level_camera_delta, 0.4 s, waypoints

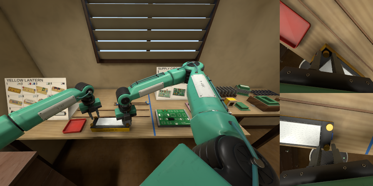R -77 476 367, 0 100 0, 95 -1 32, 28. L -295 475 421, 0 100 0, 84 0 54, 28. Base. Camera 546, 0 56 83, 100 0 0

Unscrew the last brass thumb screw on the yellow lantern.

R501500500500500500484 L500500500500500500482
